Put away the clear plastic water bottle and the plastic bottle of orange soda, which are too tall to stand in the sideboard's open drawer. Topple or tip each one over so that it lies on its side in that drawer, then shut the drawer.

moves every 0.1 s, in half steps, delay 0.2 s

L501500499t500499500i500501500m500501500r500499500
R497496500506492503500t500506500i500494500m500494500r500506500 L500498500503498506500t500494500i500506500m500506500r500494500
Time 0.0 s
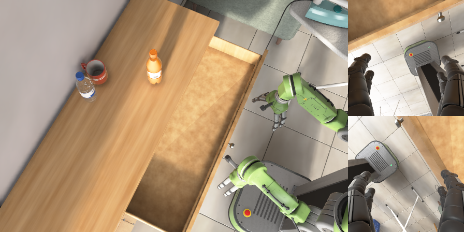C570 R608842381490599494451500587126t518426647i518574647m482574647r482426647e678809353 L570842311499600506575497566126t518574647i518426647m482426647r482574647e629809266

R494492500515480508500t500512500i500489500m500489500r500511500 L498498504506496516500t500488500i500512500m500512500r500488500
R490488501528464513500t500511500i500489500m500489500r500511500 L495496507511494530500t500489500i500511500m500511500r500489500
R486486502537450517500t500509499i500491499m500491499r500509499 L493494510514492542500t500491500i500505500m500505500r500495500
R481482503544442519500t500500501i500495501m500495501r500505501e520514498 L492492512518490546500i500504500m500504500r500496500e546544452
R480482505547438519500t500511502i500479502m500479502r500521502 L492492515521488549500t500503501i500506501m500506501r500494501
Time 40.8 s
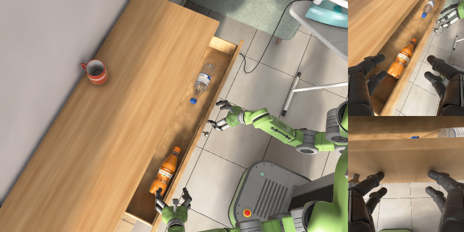C570 R557882393436570531543500590081t518452646i518549646m482548647r482452647e662878359 L507840295494565575600507502078t518547647i518453647m482453647r482547647e578834259

R405498547506498516500
R412498543507498513500
R421496538505498512500t500500501
R435496533504498510500
R448494526
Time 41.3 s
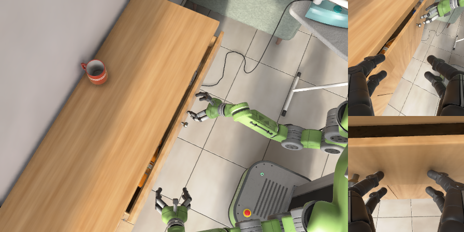C570 R531883405428560535543500590080t519452646i518548647m482548647r482452647e644878364 L507840295494565575600507502078t518547647i518453647m482453647r482547647e578834259

R461494520
R468494516i500501500
R475494512
R481494509501498501500
Rt500501500
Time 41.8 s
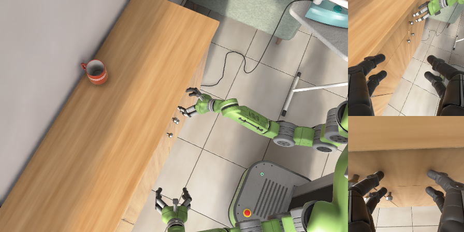C570 R522883409427558535544500590080t518451647i518548647m482548647r482452647e636876367 L507840295494565575600507502078t518547647i518453647m482453647r482547647e579834259

hold
Ri500501500
hold
hold
Rt501501500
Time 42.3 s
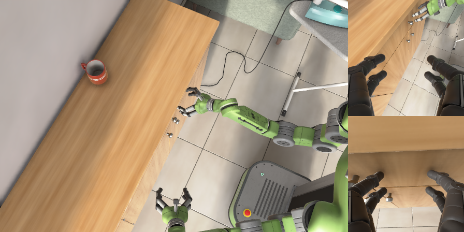C570 R522883410426558535544501590081t518452646i518548646m482548647r482452647e636876367 L507840295494565575600507502078t518547647i518453647m482453647r482547647e578834259

Ri500500501 L497502503
Rt501502500 L496504504
Ri500500502
hold
Rt502502501 L499500501
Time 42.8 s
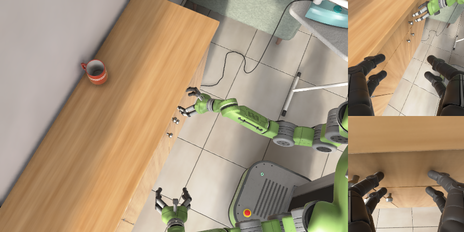C570 R522883409426558535544501590081t518452646i518548646m482548647r482452647e636876367 L507841295494565575600507502078t518547647i518453647m482453647r482547647e578834259

hold
hold
hold
R501492501
R516488494
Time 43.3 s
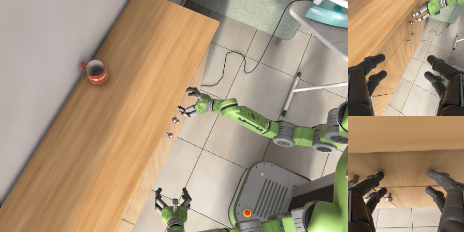C570 R522883409426558535544500590081t518452647i518548646m482548647r482452647e636876367 L506840295494565575600507502078t518547647i518453647m482453647r482547647e578834259

R538486482499498496500i500499501
R558480471496498490500t500499500i500499500
R572468466493500487500t499499500i500500499
R578464464491500484500i500500499
R572464466491500481500t499499500
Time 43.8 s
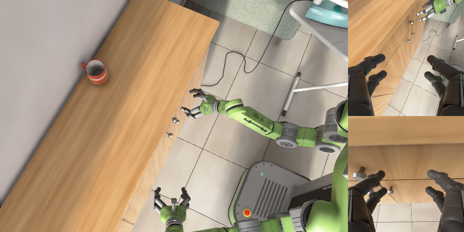C570 R532879405429562534543500590079t519453647i518548647m482548647r482452647e642876365 L506841295494565575600507502078t518547647i518453647m482453647r482547647e578834259

R561468471491500481500
R546472479492500483500
R537478485493500487500
R524486491498500491500
R510494496499500496500
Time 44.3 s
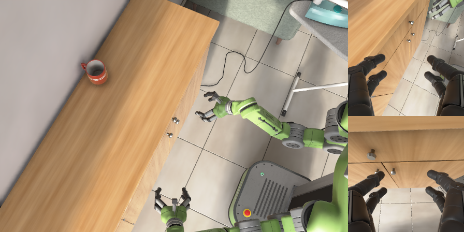C570 R545872398437572530543500590080t518452647i518548647m482548647r482452647e645872364 L506841295494565575600507502078t518547647i518453647m482453647r482547647e578834259

hold
hold
hold
hold
hold
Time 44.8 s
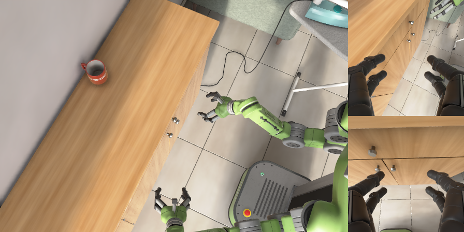C570 R547871398439574529543500590080t518452647i518548647m482548647r482452647e645870363 L506841295494565575600507502078t518547647i518453647m482453647r482547647e578834259

hold
hold
hold
hold
hold
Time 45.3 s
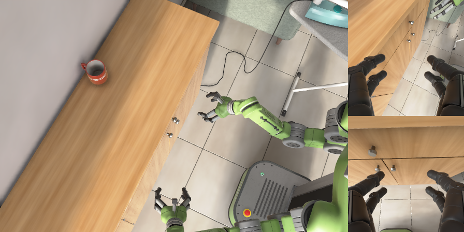C570 R547871397439574529543500590080t518452647i518548647m482548647r482452647e645870363 L506841295494565575600507502078t518547647i518453647m482453647r482547647e578834259

hold
hold
hold
hold
hold
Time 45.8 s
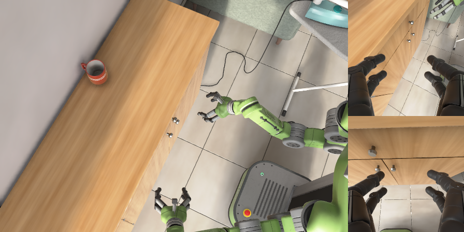C570 R547871397439574529543500590080t518452647i518548647m482548647r482452647e645870363 L506841295494565575600507502078t518547647i518453647m482453647r482547647e578834259

done
